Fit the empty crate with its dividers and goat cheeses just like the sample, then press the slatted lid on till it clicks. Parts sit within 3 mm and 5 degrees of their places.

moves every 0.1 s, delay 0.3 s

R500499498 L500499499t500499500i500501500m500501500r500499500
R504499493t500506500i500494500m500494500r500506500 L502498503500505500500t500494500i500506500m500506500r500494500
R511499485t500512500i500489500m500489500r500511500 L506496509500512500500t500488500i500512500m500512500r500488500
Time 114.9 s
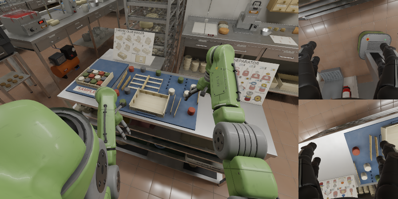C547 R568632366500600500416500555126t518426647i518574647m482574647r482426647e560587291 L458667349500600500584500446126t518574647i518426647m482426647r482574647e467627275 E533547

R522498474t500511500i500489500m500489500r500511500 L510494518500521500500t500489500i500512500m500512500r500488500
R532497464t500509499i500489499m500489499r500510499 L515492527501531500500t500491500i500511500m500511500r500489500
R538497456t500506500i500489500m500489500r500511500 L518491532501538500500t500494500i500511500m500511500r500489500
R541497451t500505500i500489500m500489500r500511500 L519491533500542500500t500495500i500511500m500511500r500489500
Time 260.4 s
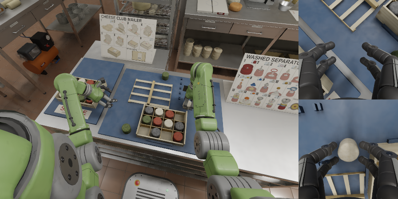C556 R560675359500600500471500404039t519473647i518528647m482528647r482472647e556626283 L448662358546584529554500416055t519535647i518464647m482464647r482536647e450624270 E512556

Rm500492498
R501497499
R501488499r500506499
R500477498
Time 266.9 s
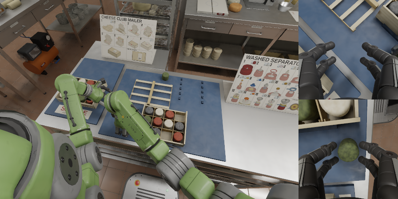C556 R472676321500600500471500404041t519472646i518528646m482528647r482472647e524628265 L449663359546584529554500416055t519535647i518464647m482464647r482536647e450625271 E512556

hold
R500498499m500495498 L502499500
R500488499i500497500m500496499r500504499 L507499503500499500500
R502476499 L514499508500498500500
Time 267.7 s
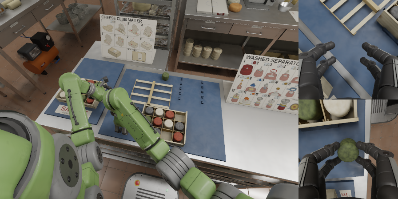C556 R474667321500600501471501404031t519476646i518523646m482523646r482476646e524624266 L454662363545584531557500418055t519535647i518464647m482464647r482536647e451626272 E512556

R564493513499498499500m500495499 L544497530501492500500
R565497514500498499500 L544497530501492500500
R565500514500498499500r500506498 L543497529501492500500
R565501513500497499500i500496499 L543496530501492500500
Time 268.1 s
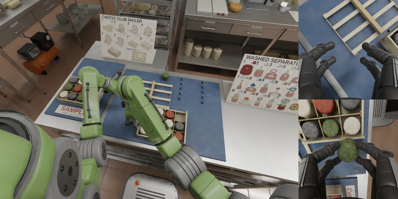C556 R493657326499600500472500404031t519476646i518523646m482523646r482476646e533620264 L471662375541584535565500424055t519535647i518464647m482464647r482536647e454625278 E512556

R565502513500497499500 L543497530500492500500
R564504513500498499500r500505499 L543497530501492500500
R561505513500498499500 L543497530501492500500
R555506511500498499500 L544497530501492500500
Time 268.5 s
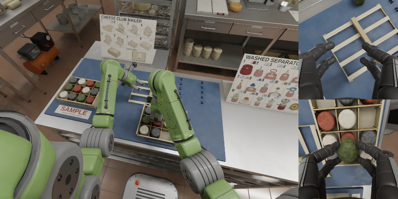C556 R520658332499600500476500403031t519476646i518523646m482523646r482477646e544619262 L489661389537584539573500432055t519535647i518464647m482464647r482536647e460623288 E512556

R542505508 L543497530501492500500
R528504505500499499500 L543499529501492499500
R514502502 L542499530501492499500
L541500529501493500500e528480532
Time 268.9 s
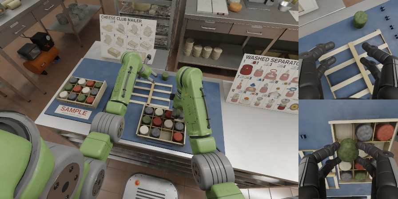C556 R542660337499600500478500402031t519476646i518523646m482523646r482476646e550619263 L507661402532584543581500441055t519535647i518464647m482464647r482536647e468617300 E512556

Re501486496 L537500526501493500500
Re500486496 L531502522501494500500
Re500484496 L523500516501496500500
Re501485496 L515501509500497500500
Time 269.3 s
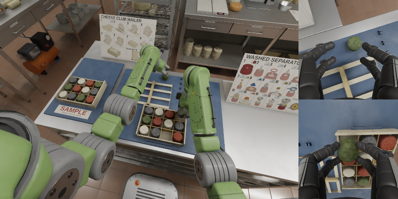C556 R546660337500600500479500402031t519476646i518523646m482523646r482476646e551619263 L525660415527584547587500450055t519535647i518464647m482464647r482536647e480607313 E512556

Re500485496 L507500504
Re500484496
Re500484496
Re500484496
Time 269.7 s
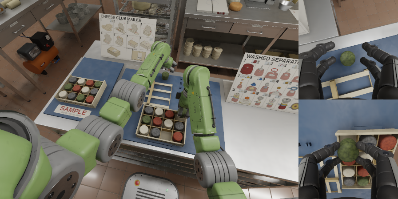C556 R546660337500600500479500402031t519476646i518523646m482523646r482476646e551619263 L532661420525584548589500454055t519535647i518464647m482464647r482536647e485600319 E512556

Re500484496
Re500484496
Re501484496 L499499499
L498499499
R499499499 L498499498
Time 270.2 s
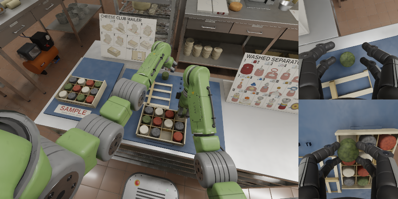C556 R546660337500600500479500402031t519476646i518523646m482523646r482476646e551619263 L532661420525584548589500454055t519535647i518464647m482464647r482536647e486600319 E512556

hold
hold
hold
R500504499
R500509499
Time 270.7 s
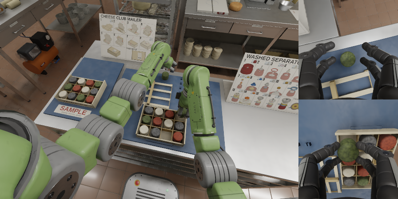C556 R546660337500600500479500402031t519476646i518523646m482523646r482476646e551619263 L532661420525584548589500454055t519535647i518464647m482464647r482536647e485600319 E512556

R500515498
R499518498
R499519499501500500500
R499517499
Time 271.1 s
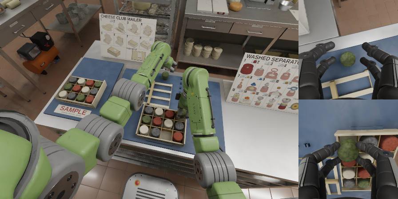C556 R546664337500600500479500402031t519476646i518523646m482523646r482476646e551621263 L532661420525584548589500454055t519535647i518464647m482464647r482536647e485600319 E512556

R500513499
R500508499m500496499r500504499
Rt500501500i500499500m500499500r500501500
Rt500499500i500501500m500501500r500499500
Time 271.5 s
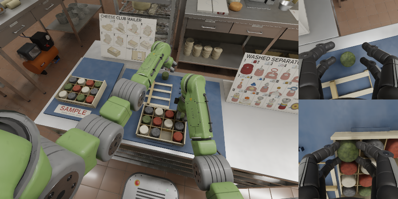C556 R546671337500600500479500402031t519476646i518523646m482523646r482476646e551626262 L532661420525584548589500454055t519535647i518464647m482464647r482536647e485600319 E512556

R500500499t500498500i500502500m500501500r500499500
Rt500498500i500502500m500502500r500498500
Rt500497500i500503500m500503500r500497500
hold
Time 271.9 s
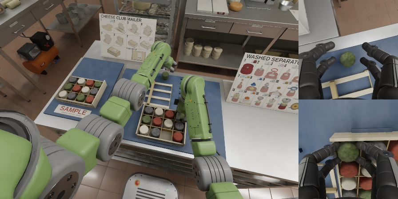C556 R546672337500600500479500402033t519475646i518524646m482525647r482475646e551626262 L532661420525584548589500454055t519535647i518464647m482464647r482536647e485600319 E512556

Rt500498500i500503500m500503500r500498500
R500497498r500498500
R500488498t500499500
R503477498
R516468496
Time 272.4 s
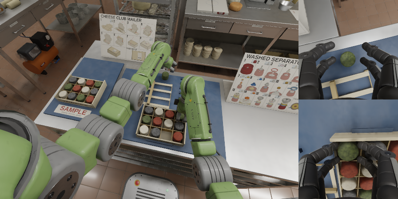C556 R546672337500600500479500402040t519472646i518528647m482528647r482472647e551626262 L532661420525584548589500454055t519535647i518464647m482464647r482536647e485600319 E512556

R532465492
R548471488
R558480486
R560491486
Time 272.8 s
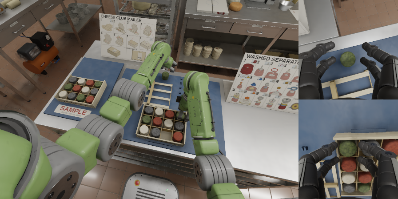C556 R551662336500600501479501402041t519471646i518529647m482529647r482471647e553620261 L532661420525584548589500454055t519535647i518464647m482464647r482536647e486600319 E512556

R555498487
R542502490e511495498
R527505492
R513503496
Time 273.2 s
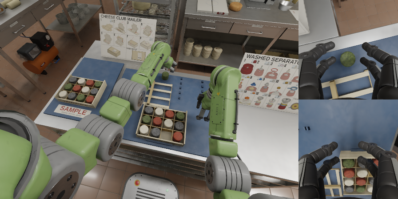C556 R575655331499600501479501402041t519471646i518529647m482529647r482471647e560615259 L532661420525584548589500454055t519535647i518464647m482464647r482536647e485600319 E512556

R503501498
hold
hold
R499499499500500500500
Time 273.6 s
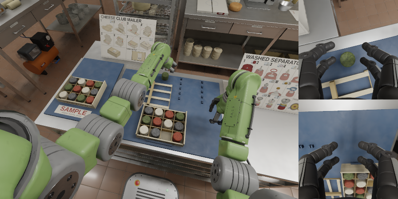C556 R585657329500600500479500402041t519471646i518529647m482529647r482471647e561616258 L532662420525584548589500454055t519535647i518464647m482464647r482536647e485600319 E512556

hold
L499501499
L499505498
L499510498
L499516498
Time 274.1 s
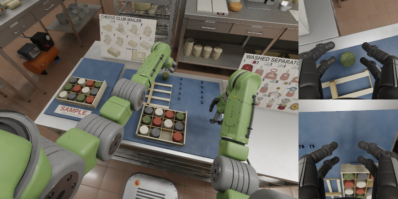C556 R585657329500600500479500402041t519471646i518529647m482529647r482471647e561615258 L532662420525584548589500454055t519535647i518464647m482464647r482536647e485600319 E512556

L499517498
L499516498
L499513498
L499509499
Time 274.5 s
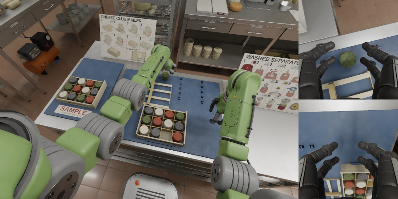C556 R585657329500600500479500402041t519471646i518529647m482529647r482471647e561615258 L532667420525584548589500454055t519535647i518464647m482464647r482536647e486601320 E512556

L499504499t500495500i500505500m500505500r500495500e500504501
L499501498e500505499
Lt500495500i500505500m500505500r500495500e500501500
Lt500495500i500505500m500505500r500495500
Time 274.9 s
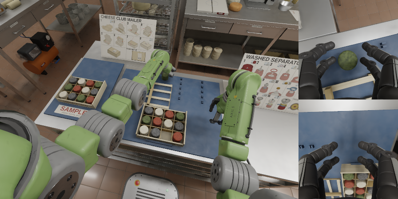C556 R585657329500600500479500402041t519471646i518529647m482529647r482471647e561616258 L532673420525584548589500454055t519535647i518465647m482465647r482536647e486602321 E512556

Lt500499500i500502500m500502500r500498500
Lt500496499i500506499m500507499r500493499
Li500505498
Lt500495499i500507498m500509498r500491498
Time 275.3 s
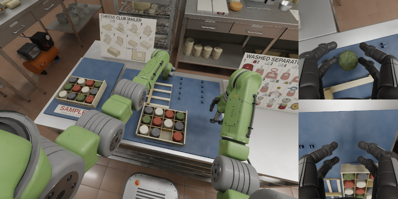C556 R585656329500600500479500402041t519471646i518529647m482529647r482471647e561615258 L532672420525584548589500454044t519529647i518470647m482469647r482531647e486602321 E512556

hold
hold
L499494498t500503501i500496502m500503500r500497500
L499485498t500503501m500504500r500496500
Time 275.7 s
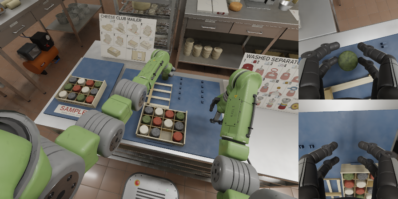C556 R585656329500600500479500402041t519471646i518529647m482529647r482471647e561615258 L532672420525584548589500454032t519525646i518477645m482470647r482530647e486602321 E512556

L499471497
L499459495m500506499r500494499
L499461483
L498475463500502500500m500507499r500493499
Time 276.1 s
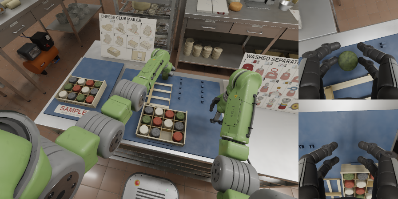C556 R585656329500600500479500402041t519471646i518529647m482529647r482471647e561615258 L532668420525584548589500454036t519526646i518474647m482470647r482530647e485602319 E512556

L497488447500505500500m500508499
L496493441500507500500r500492499
L496496439500509500500m500509499r500491499
L497498439499509500500m500509498r500491498
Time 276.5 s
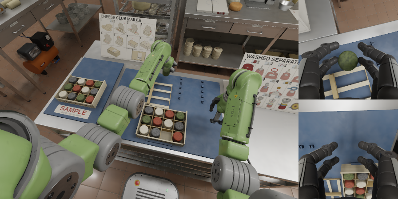C556 R585656329500600500479500402041t519471646i518529647m482529647r482471647e561615258 L531655409526584548588500452037t519526647i518474647m482470647r482530647e481609306 E512556

L497499439499509500500r500490498
L497500439499510500500m500510498
L497501439499510500500m500510497r500489497
L497501438499509500500m500511497
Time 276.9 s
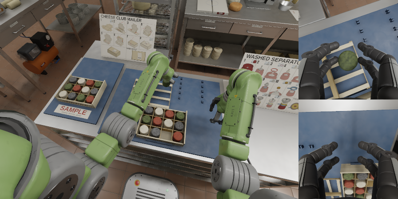C556 R585656329500600500479500402041t519471646i518529647m482529647r482471647e562615258 L530653384532583545581501442037t519526647i518474647m482470647r482530647e474619286 E512556

L497502438499509500500r500488497
L497502438499510500500m500512497
L497503439499510500500r500488497
L497504439499510500500m500513497r500487497e475504463
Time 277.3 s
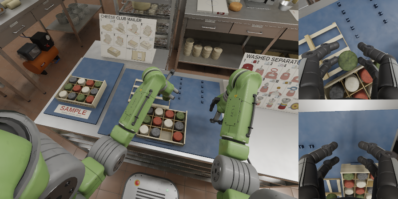C556 R585656329500600500479500402041t519471646i518529647m482529647r482471647e562615258 L529654358537583541573501432037t519526647i518474647m482470647r482529647e465623267 E512556

L497505441499509500500e474503466
L498505445499509500500m500514497r500486497
L498505453499508500500m500514496r500486496
L498505465499505500500m500515496
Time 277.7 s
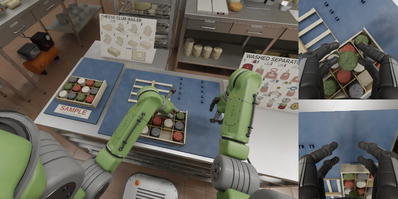C556 R585656329500600500479500402041t519471646i518529647m482529647r482471647e562615259 L528654332543583535563501422037t519526647i518474647m482471647r482529647e454624251 E512556

R500500499 L498503478499503500500r500485496
L499502490m500515496
L500501496m500516496r500484496
hold
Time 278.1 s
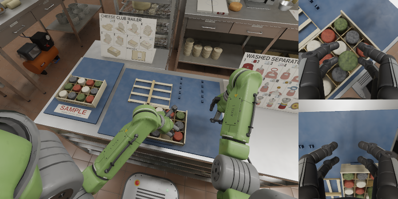C556 R585656330500600500479500402041t519471646i518529647m482529647r482471647e562615259 L527656315545584531555501417037t519527647i518474647m482471647r482529647e446623243 E512556

Lr500483496
L500500499t500497500i500503500m500509498r500491498
L500504499t500498500i500504499m500506499r500494499
L500509499t500496499i500508498m500509498r500491498e500506500
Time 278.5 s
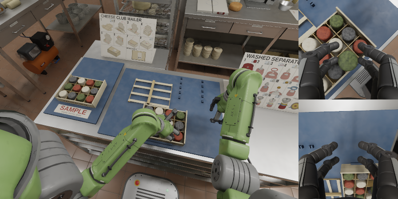C556 R585656329500600500479500402041t519471646i518529647m482529647r482471647e562615259 L527657314546584530555500416037t519527647i518474647m482471647r482529647e445623242 E512556

L500515499500501500500t500497499i500506498m500509498r500491498
L500519499
L500519499
L499517499
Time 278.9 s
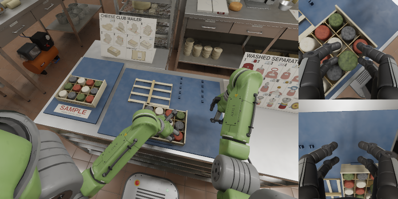C556 R585655329500600500479500402041t519471646i518529647m482529647r482471647e562614259 L528660314546584529554500416026t519523646i518480645m482470647r482529647e445624243 E512556

L499513498
L499509498
L500504499t500503501i500496501m500505499r500495499
Lt500509501i500489502m500499500r500501500
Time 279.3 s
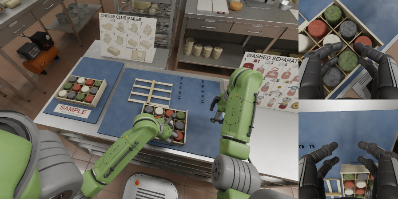C556 R585655329500600500479500402041t519471646i518529647m482529647r482471647e562614259 L528667313546584529554500416024t519522646i518481645m482470647r482529647e444626242 E512556

Lt500512501i500485502m500495500r500505500
Li500487501m500495500r500505500
Lt500505500
Li500497500
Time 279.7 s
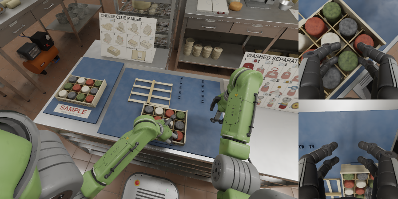C556 R585655329500600500479500402041t519471646i518529647m482529647r482471647e562614259 L528669314546584529554500416041t519530647i518472647m482469647r482531647e444626242 E512556

hold
L499498499t500497500i500503500m500503500r500496500
L499489500t500495500i500505500m500505500r500495500
L500482502500502501500t500495500i500505500m500506500r500494500
L501484508496512508500i500504499m500505499r500495499
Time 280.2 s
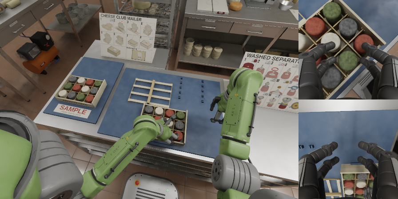C556 R585655329500600500479500402041t519471646i518529647m482529647r482471647e562614259 L528668314546584529554500416053t519534647i518465647m482465647r482535647e444626242 E512556

L502490514492523516500t500495499i500508498m500508498r500492498
L503494520492530521500t500499500i500501500m500501500r500499500
L503497522494533524500
L503498520497532524500r500503501
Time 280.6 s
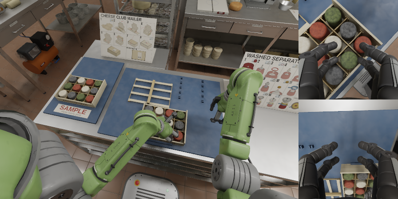C556 R585655330500600500479500402041t519471646i518529647m482529647r482471647e562614259 L528663316542588521543500410042t519529647i518471646m482471647r482528647e454623250 E512556

L502500516499529522500
L500502510501522516500
L500502505502514511500
L499501502501507506500
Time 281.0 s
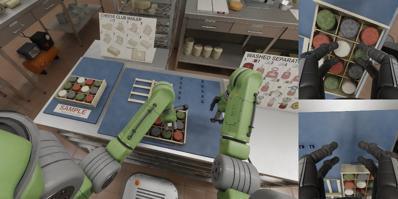C556 R585655329500600500479500402041t519471646i518529647m482529647r482471647e561614258 L528662324514599500497500400040t519528647i518472647m482472647r482528647e471616269 E512556

hold
hold
hold
hold
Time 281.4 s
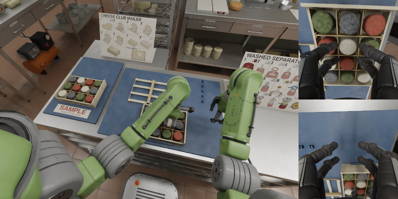C556 R585655329500600500479500402041t519471646i518529647m482529647r482471647e562614259 L528663327500600499479499402041t519528647i518472647m482472647r482528647e475614273 E512556

hold
R499499499 L500504499
L500509499
L499513499
L499514499
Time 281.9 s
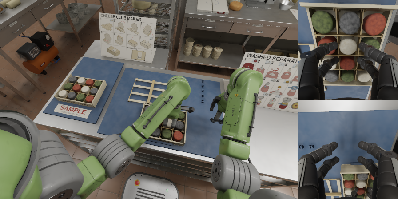C556 R585655329500600500479500402041t519471646i518529647m482529647r482471647e562614259 L528664327500600499479499402041t519528647i518472647m482472647r482528647e475615273 E512556

L499512499501500499500
L499508499t500497500i500503500m500503500r500497500
L499504499t500495500i500505500m500505500r500495500
Lt500495500i500505500m500505500r500495500
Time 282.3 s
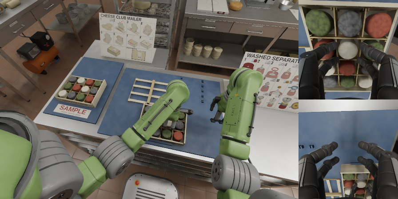C556 R585655329500600500479500402041t519471646i518529647m482529647r482471647e562614259 L528670327500600500479500402041t519528647i518472647m482472647r482528647e475618272 E512556

Lt500495500i500505500m500505500r500495500
Lt500495500i500505500m500501500r500499500
Lt500498499i500503499m500504499r500496499
Lt500498499i500503499m500505498r500495498
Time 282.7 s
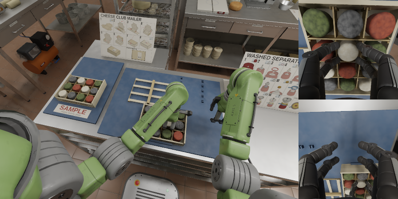C556 R585655329500600500479500402041t519471646i518529647m482529647r482471647e562614259 L528671327500600500479500402031t519523647i518476647m482476647r482524647e475618272 E512556

L499500499
Lm500504499r500496499
L498500498
hold
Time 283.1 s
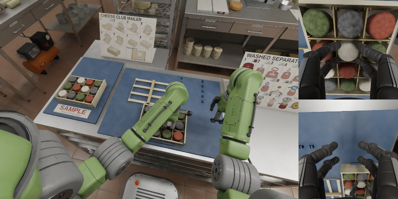C556 R585655329500600500479500402041t519471646i518529647m482529647r482471647e562614259 L528671327501600500479500402029t519523647i518477647m482477646r482523646e474618272 E512556

hold
Lm500503500r500498500
Lt500499500i500501500m500501500r500499500
Lt500501500i500499500m500499500r500501500
Lt500502500i500498500r500501500
Lt500502500i500498500m500498500r500502500
Lt500503500i500497500m500497500r500503500
Lt500503500i500496500m500496500r500504500
L499499499r500502500
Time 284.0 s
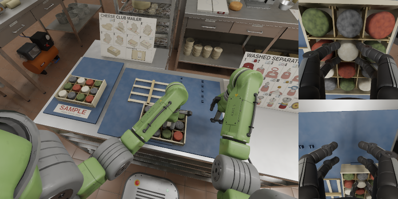C556 R585655329500600500479500402041t519471646i518529647m482529647r482471647e562614259 L528671326500600500479500402033t519524647i518475647m482475647r482524647e474618272 E512556

Lt500502500m500499500r500501500
hold
R501499499 L499498499r500501500
R510498497 L499489499
R522497494 L496480500
